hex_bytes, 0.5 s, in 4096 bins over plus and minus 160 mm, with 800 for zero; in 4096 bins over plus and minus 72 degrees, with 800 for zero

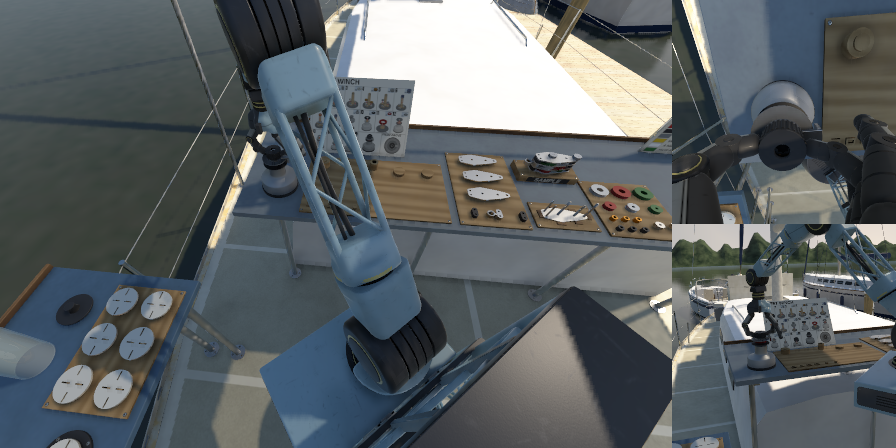R -221 620 795, 1 100 0, 97 -1 -22, 48, tips 0 -39 162, 30 97 176, 0 33 161, -30 95 176. Base. Camera 770, 0 79 61, 100 0 0

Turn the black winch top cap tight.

7FC7FD8028097F5B1AC72800800800800800800800800800800800800800800800
